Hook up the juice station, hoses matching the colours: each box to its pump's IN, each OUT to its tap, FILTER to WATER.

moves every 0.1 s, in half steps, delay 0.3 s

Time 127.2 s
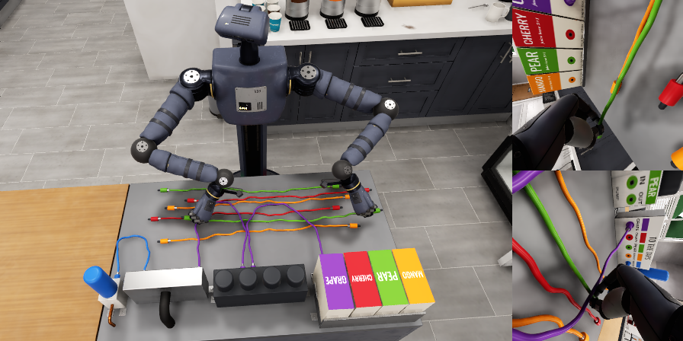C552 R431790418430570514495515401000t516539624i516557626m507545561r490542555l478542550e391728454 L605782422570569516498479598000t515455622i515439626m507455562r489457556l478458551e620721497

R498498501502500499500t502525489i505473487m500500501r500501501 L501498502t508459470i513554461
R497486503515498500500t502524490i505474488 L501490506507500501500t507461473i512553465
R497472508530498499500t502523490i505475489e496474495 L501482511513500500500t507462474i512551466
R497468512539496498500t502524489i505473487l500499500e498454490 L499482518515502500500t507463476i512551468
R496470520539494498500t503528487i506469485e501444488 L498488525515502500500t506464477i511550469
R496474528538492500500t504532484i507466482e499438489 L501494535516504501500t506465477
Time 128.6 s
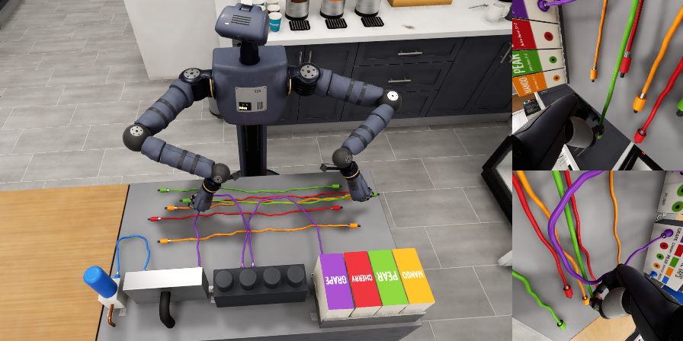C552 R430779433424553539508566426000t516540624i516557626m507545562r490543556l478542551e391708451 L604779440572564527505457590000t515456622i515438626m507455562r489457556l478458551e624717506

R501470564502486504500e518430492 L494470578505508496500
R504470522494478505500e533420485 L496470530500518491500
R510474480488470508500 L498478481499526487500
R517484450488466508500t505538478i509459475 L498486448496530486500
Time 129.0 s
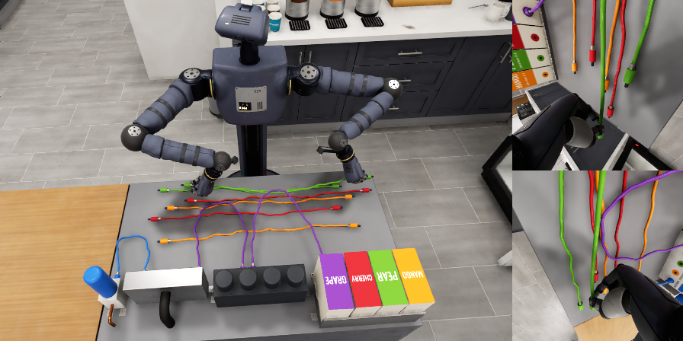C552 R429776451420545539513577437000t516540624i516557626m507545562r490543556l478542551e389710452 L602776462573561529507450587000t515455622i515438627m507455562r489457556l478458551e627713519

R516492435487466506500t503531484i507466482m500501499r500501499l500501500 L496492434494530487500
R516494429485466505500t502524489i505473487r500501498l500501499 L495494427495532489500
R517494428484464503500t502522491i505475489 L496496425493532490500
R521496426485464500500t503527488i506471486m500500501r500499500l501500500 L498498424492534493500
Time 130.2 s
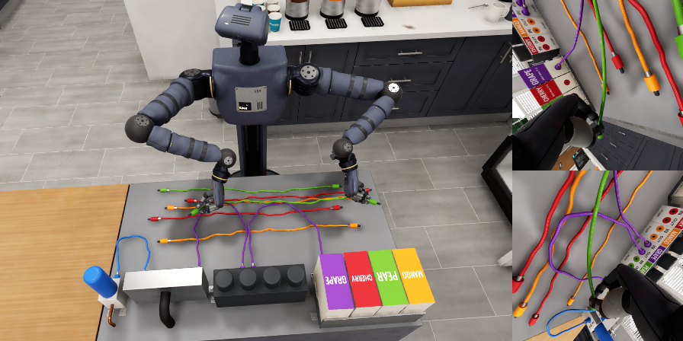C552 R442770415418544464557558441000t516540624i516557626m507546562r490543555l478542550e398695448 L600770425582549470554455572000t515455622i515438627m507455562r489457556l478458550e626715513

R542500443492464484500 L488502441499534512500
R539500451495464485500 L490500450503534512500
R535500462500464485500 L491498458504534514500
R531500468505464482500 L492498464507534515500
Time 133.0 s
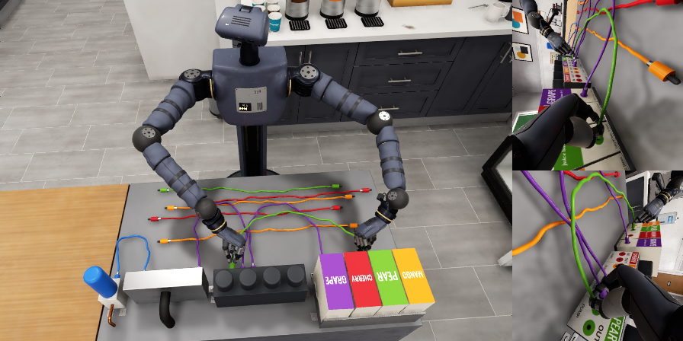C552 R473782370490577437598518506000t517539624i518557626m507546562r490544556l478542550e402705446 L592782378507579439600496507000t515455622i515438627m507455562r489457556l478458550e612724483

Rt502529486i504468484l500499501 L507510492
R499504489500500500500t503533483i505465481
Rt504537480i507462477
Rt505540476i509459473
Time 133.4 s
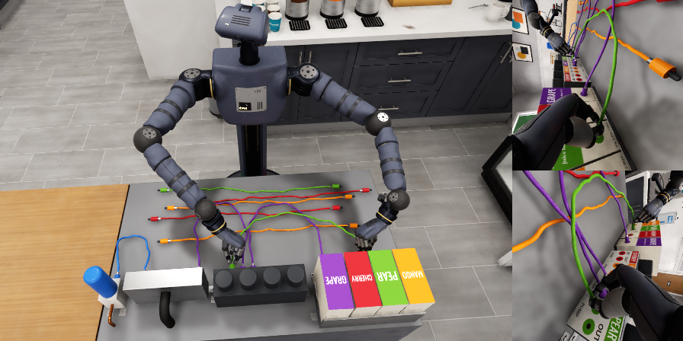C552 R473782369490577437598518506000t517539624i518557626m507546562r490544556l478542550e402707445 L592782377507579438600496506000t515455622i515438627m507455562r489457556l478458550e610725481

Rt504536480i507462478m500499501r500499500 L507504490
R497504484t503532484i506467482 L509508482e488496484
R497506475t503530485i506468483m500499502r500499501l501500501 L514512474
R497506466t502525489i505473487 L514512467
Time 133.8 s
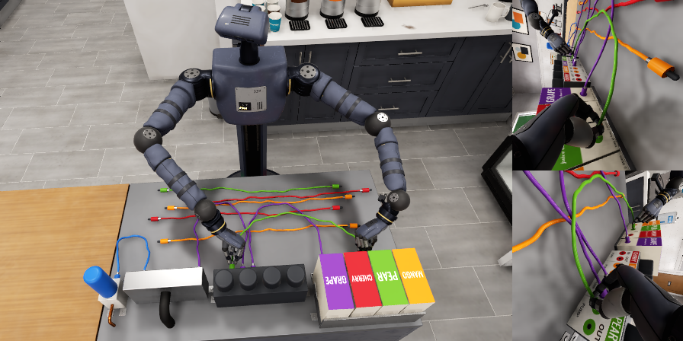C552 R473782369490578438598518506000t516539624i516556626m507546562r490544556l478541551e403707445 L592782377507579438600496506000t515455622i515438627m507455562r489457556l478458550e610725481

R496506462t501520492i503478491m499500502r500499502l501499502 L512510464
R495502456t500514495i502483494m499500503r500499502l501499502 L510508460
R493506452t499509497i500489496r500499503l500499503 L509510458
Rt497508498i499490497m500499503r500499503 L507510464
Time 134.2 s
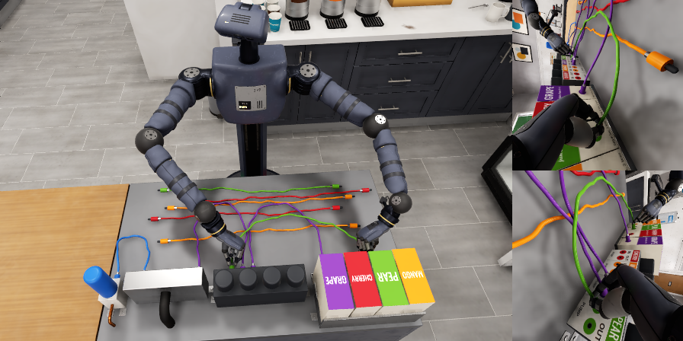C552 R472783368490578438598518507000t516539624i516557626m507544564r490543557l478541552e404709445 L594783375506579439600496505000t516455622i516438627m507455562r489457556l478458550e607725477

hold
R493508461t498509497m500500503r500500502l501500502
hold
R494508463
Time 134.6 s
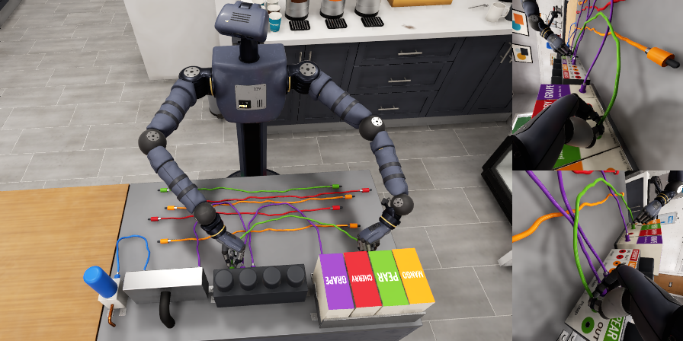C552 R473782366491578438598518508000t518538625i516556626m506544567r490541560l478540555e405712444 L594783374506579439600496504000t516455622i516438627m507455562r489457556l478458550e604726474

R495506474 L506508475
R496504486 L506506489
R499502494t498510497i501490497 L503504497
R501500502e496478500 L499500503500496500500
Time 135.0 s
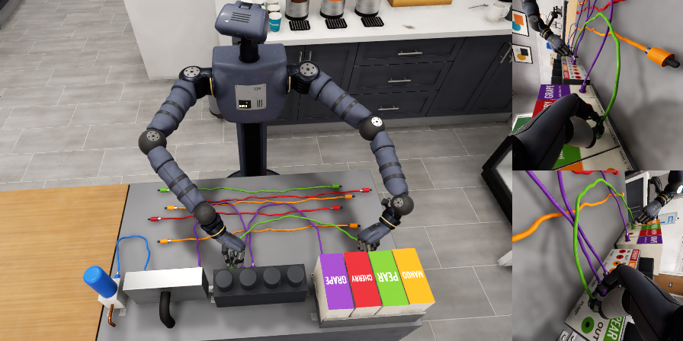C552 R473782366491578438598517508000t518537625i516555626m506544570r490541562l479540556e405712444 L594783374505579439600496504000t516455622i517438627m507455562r489457556l478458550e604726474

R499500503 L499500503
hold
R500500500 L501500502
Rt500510497
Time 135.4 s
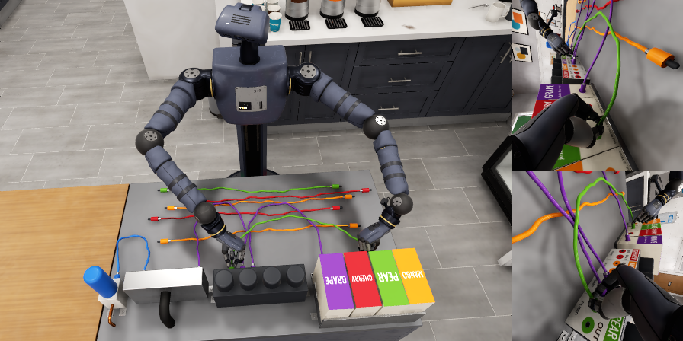C552 R473782367490578438598518506000t516537625i516556626m506544570r490541562l479540556e403708445 L594783374507579439600496505000t515455622i516438627m507455562r489457556l478458550e608725478

hold
Rm500500499
R501500502t500509497i502491497 L502498504t506469482i510546474m500501501r500500501l500500501
R500500504t500503498i501497498m500499501r500499501l500499501 L501498506t503484492i506531486m500502503r500500503l501501503
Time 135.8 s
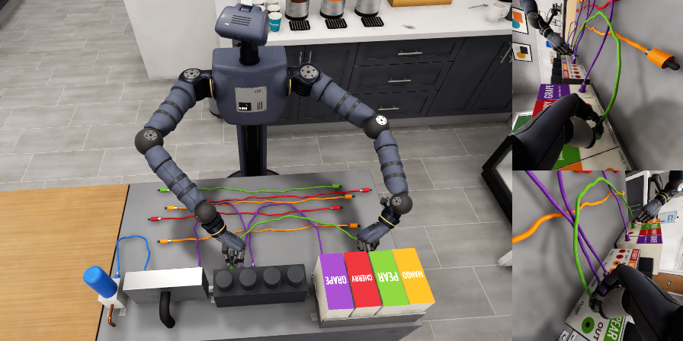C552 R473782367490577438598518506000t516538625i516556626m506544570r490541562l479540556e403708445 L594783374507579439600496506000t515455622i515438627m507455562r489457556l478458550e608725478

R500498504t500497499i500504499m500500502r500499503l500500502 L502498508t501504500i502510496m500500506r501502508l501502507
R500496504t499494500i499506499m500500504l500500502 L502496508t501512502i500499499m499500510r500501505l501502505
R499486507t500494500i499506499m500500502l500500502 L502488510501498497500t502511502m499500508
R498474510t500496500i499504500m500500502r500500501 L501474513499498494500t501510502i499498500r500500502l500500502
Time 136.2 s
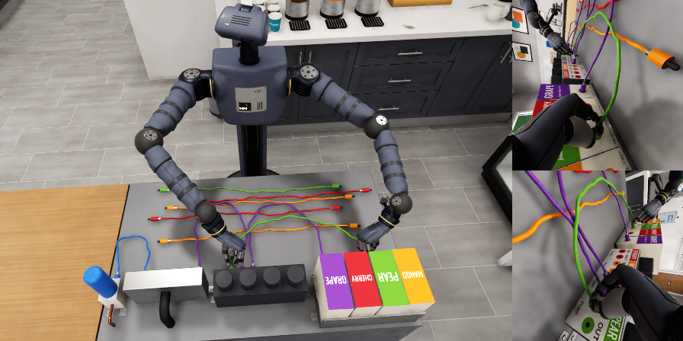C552 R473782367490577437598518506000t516537625i516556626m506544570r490541563l479540557e403707445 L594783375507579439600496506000t514456622i515439627m507456563r490458557l478459552e609725479

R489466518500506500500t500499500 L495464518499494489500t500503500i500499499m500500502
R475462531499514498500 L486460533501488488500r500500502e535456537
R465464547498520496500e458450524 L482462548499482489500i500500499r500500502l501500502
R456470558498526496500e441472534 L481468559498476492500t500499500i500500501
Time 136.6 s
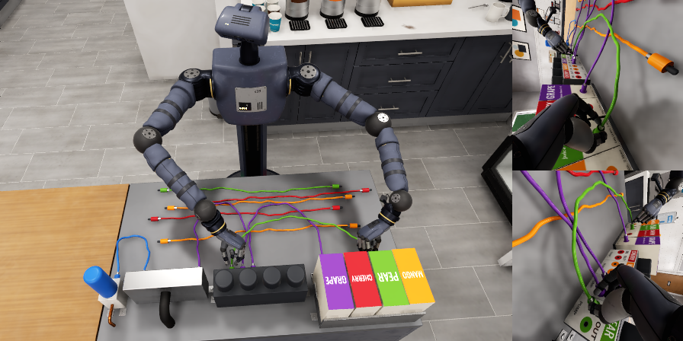C552 R473780368490577437598518506006t515531624i516561625m506544573r490540565l479539559e402706445 L594781376509579439600494507007t515469625i515438626m506456573r490459563l478461557e611723481

R449478561498530496500e435498536 L478476563498470496500r500501501
R443484557497534497500 L476484562498466501500r500501501
R440490556497536497500 L473490561498464501500
R440494552497538497500 L474494558498464501500
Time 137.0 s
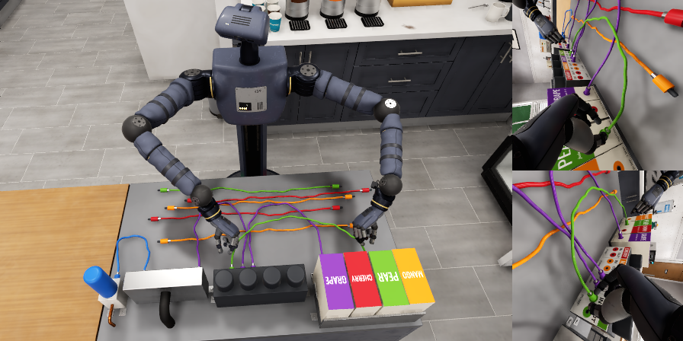C552 R466773377483577439598516493007t515531624i515562625m506544574r490540566l479539559e393696450 L592773385523577441597486520007t515469624i516438625m506456574r490459565l479461559e618714492

R441494549497538497500 L476494553496464502500
R440498547497536497500 L479496549495464504500
R440498546495536498500 L478498548495462503500
R440502546495538498500 L478500548495462503500
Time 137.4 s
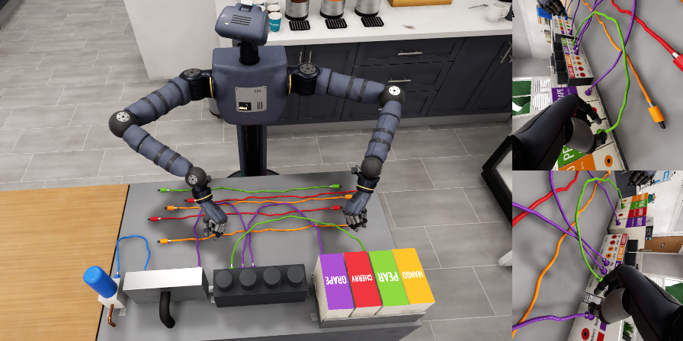C552 R453770390469576443594513468007t515531624i515562625m506544574r490540566l479539559e379700459 L587770399538576447589486544007t515468624i516438626m506456574r490460566l479461560e623709502

R441502543496538500500 L478500543495462503500
R440504541496536500500e476508529 L480502542495462503500
R441504538496536500500 L479504541494464501500
R442506536496536500500 L479506541494464501500
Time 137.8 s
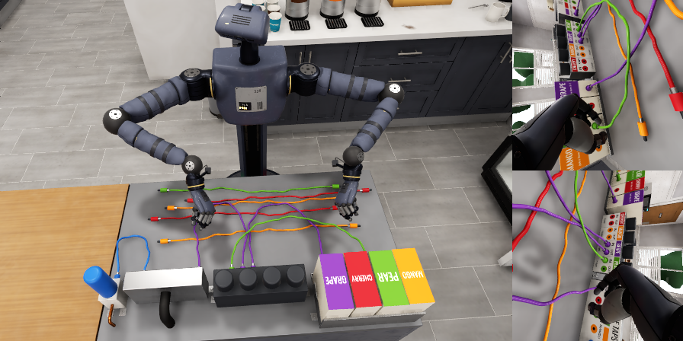C552 R439769400457575450582509443007t515531624i515562625m506544574r490540566l479539559e370705468 L582770410549575456574490566007t515468624i516438626m506456574r490460566l479461560e624711507

R442508536496538500500 L477506537492464502500
R439510535496538502500 L479508536492462502500
R440510532496536502500 L480512533493462499500
R440514528496536502500e491506515 L481514531493464499500e476518447
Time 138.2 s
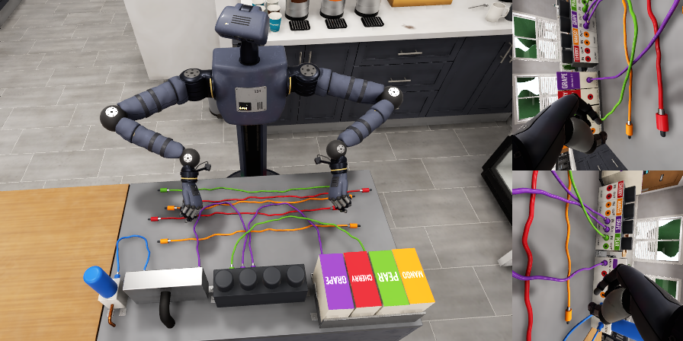C552 R426770409445574461564506423007t515531624i515562625m506544574r490540566l479539559e365707474 L578770419559574467554494584007t515468624i516438626m506456574r490460566l479461560e624714505

R441518525496536502500e494506511 L480518529493464499500
R441524521495536503500e493510510 L480522524493464499500
R442532518495536503500e496516506 L481530522495464498500
R449538513496532502500e504516498 L484538514498468496500
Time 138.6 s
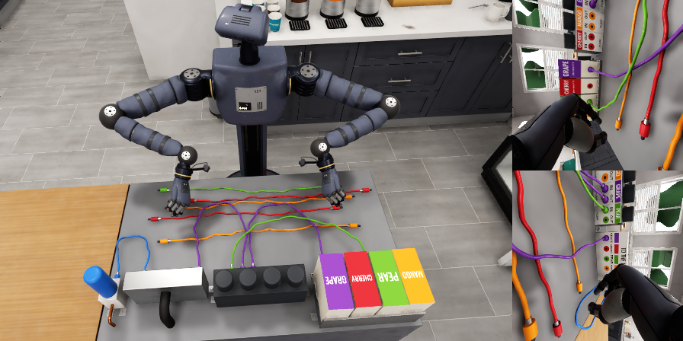C552 R412773416436573475540504409007t515531624i515562625m506544574r490540566l479539559e362709479 L574773427566573480530500596007t515468624i516438626m506456574r490460566l479461560e620718496

R459542508499526503500 L486542509501474497500
R475538503499516503500 L493538503505482497500
R487530501498508501500 L498532501508492498500
R496516500 L500518500
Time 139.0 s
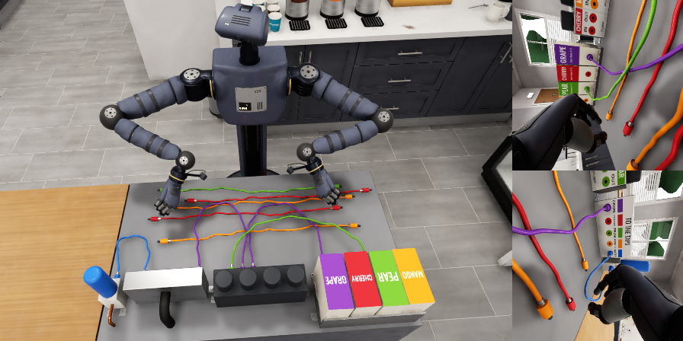C552 R400779420431571489516501401007t515531624i515562625m506544574r490540566l479539559e361712480 L571779432570571494504504600007t515468624i516438626m506456574r490460566l479461560e612725484

hold
hold
hold
R503512501 L499512498500498500500
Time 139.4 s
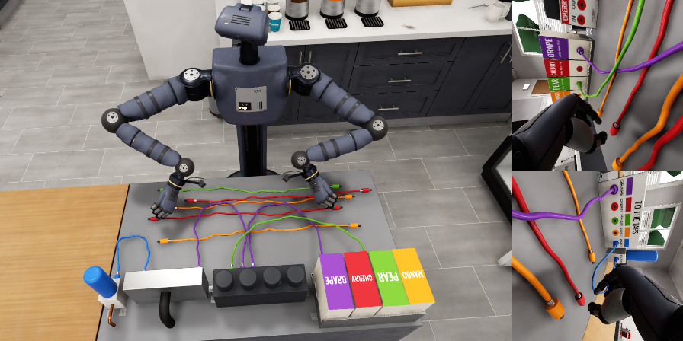C552 R396785421430571495508500400007t515531624i515562625m506544574r490540566l479539559e362715479 L570785432571571502496500600007t515468624i516438626m506456574r490460566l479461560e609729481

R503526501500498500500 L497524499500496500500
R501536502 L497536499500496500500
R498538501500498500500 L499538498
R498532501 L502530499
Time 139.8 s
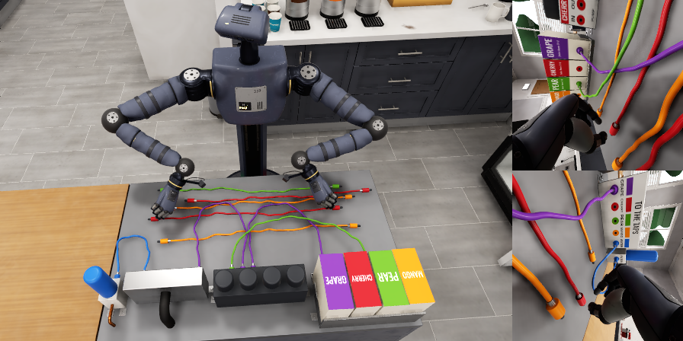C552 R396786421430571494508500400007t515531624i515562625m506544574r490540566l479539559e363715479 L570786432571571503496500600007t515468624i516438626m506456574r490460566l479461560e608730481

R498520501 L503520501
R500508500
hold
hold
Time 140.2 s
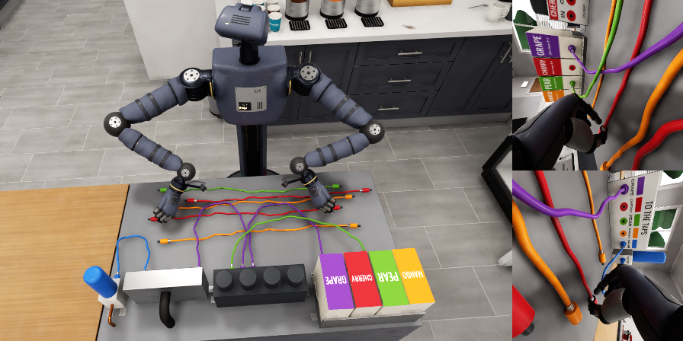C552 R396794421430571494509500400007t515531624i515562625m506544574r490540566l479539559e364718477 L569793432571571504494500600007t515468624i516438626m506456574r490460566l479461560e606734480

L500500500
Rt500505500i500497500 Lt500497500i501506499
Ri500496500 Lt500496500
Rt500505500i500495500 L500502500t500496500i500506500
Rt500505500i501495500 Lt500496500
Rt500505500i500498500 Lt500499500i499500500
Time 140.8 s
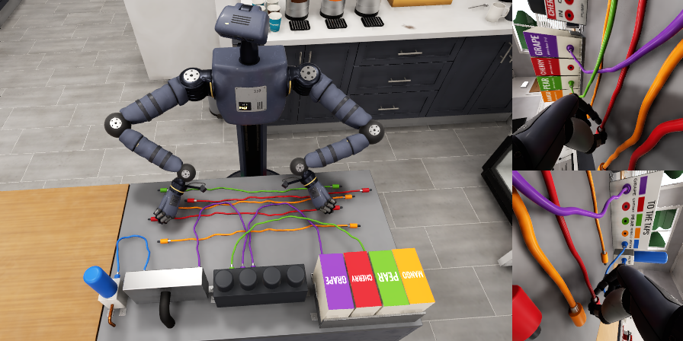C552 R396795421430571493509500400006t515532624i515562625m506544574r490540566l479539559e364719477 L570795432571571504494500600005t515468624i516439626m506456574r490460566l479461560e606734480

Rt501510497i502490497 Lt502481492i504519491m500500499r500500498l500500499
Rt504531485i506469484m500500497r500500498l500500498 Lt505463480i508537477m500500497r500500497l500500497
Rt508547469i511453467r500500497 L500500500t508451466i510547462r500500497
Rt509550464i512451462m500500497l501500497 Lm500500497r500500497l501500497
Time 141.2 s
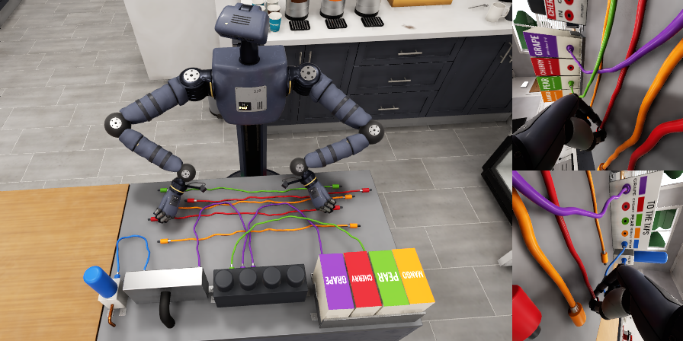C552 R396795421430571493509500400000t515537625i516558626m506544574r490540566l479539559e364719477 L569795432571571504494500600001t515465625i516443626m506456574r490460566l479461560e606734480

Rm500500497r500500497 Lt507457473i509543469m500500497r500500497
Rm500500497r500500497l501501498 Lt506465480i508539477m500500497r500500497l501499498
Rm500500497l500500498 Lt505473486i506533483m500500497r500500497l500500498
Rm500500497r500500497l500500498 L500498500t504479491i505527488m500500497l500500498
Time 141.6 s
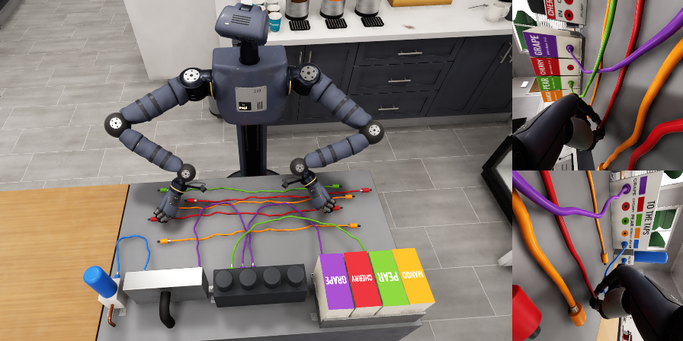C552 R396795421430571493509500400000t515540624i516557625m506544571r491540563l479539557e364719477 L569795432571571504494500600000t514460623i517443625m506456571r490460563l479461557e606734480

R500494500504500500500 L500492500507500501500i505527488m500500497r500499497l500500498
R500486500510500502500t509545466m500500497r499501497l500501498 L500484500512500501500
R500478500514500502500e500482496 L502478499518500501500t504476490m500500497l500499498
R500474500518500501500t508543467i513447461m500500497l500501498e500476496 L502476499522500501500
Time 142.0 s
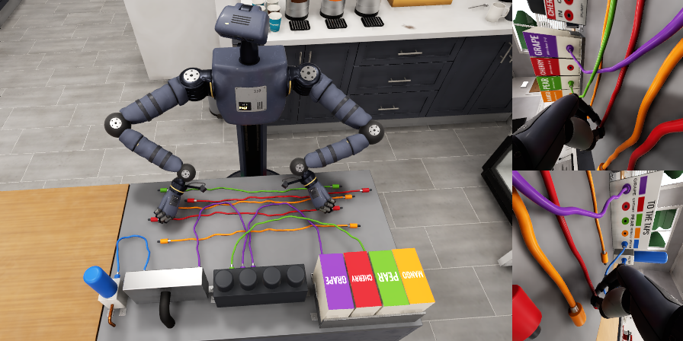C552 R396795421430571493509500400000t515543623i516560626m506544568r491540560l479540554e364719477 L569795432571571504494500600000t514461623i516443625m506456567r490460559l479460554e606734480

R500482500 L500482500516500501500m500499498r499499499
R500492500504500500500i513446461m500501498r500501499l500501499 L500492500
Li505526487r500499499l500499499
hold
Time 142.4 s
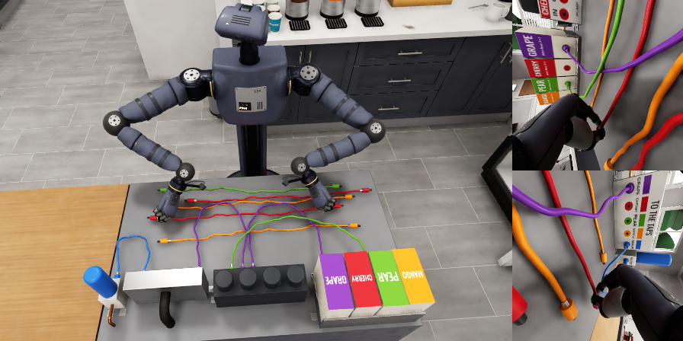C552 R396791421429570500509510401000t515545622i515562626m506544564r490541557l478541552e364715477 L570791432570570513494488599000t514462624i516444625m506456564r490459557l479459552e607731479

R500498500503500501500t508541470i513446463r500502499 L500498500502500499500
R499486503512500501500t507539472i512448466 L501486502515500500500t503477491i504524489r499498500
R498472505523500503500t507538474i512449468 L500474504531500501500t503478491
R498468510529498502500t507537475i511450469 L500470509538502502500t503477490i504525488e498474486
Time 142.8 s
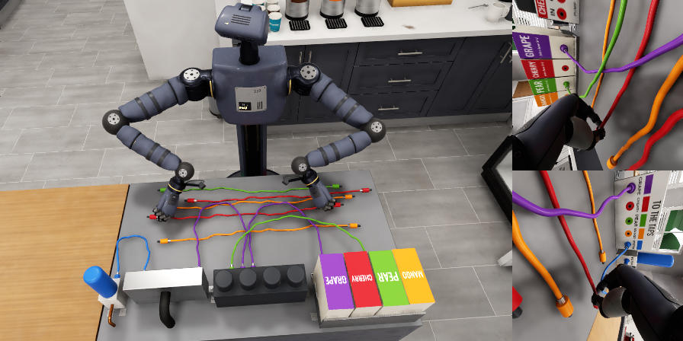C552 R396790421429570502509512401000t515546622i515563626m506545563r490542556l478542551e364715477 L569790432570570514494485599000t514462624i516444625m506455563r490458556l478458551e607731479

R500470513532498503500t507536476i511451470 L500470513538502502500e498474486
R498474519530498504500i511451471 L502474519538504502500t504473488i505529486
R498478525530496504500t506535477 L500478524538504502500t505469485i506532483e497476488
R497482532532496503500i510452471 L499484531538506500500t505466482i507536479e495464485
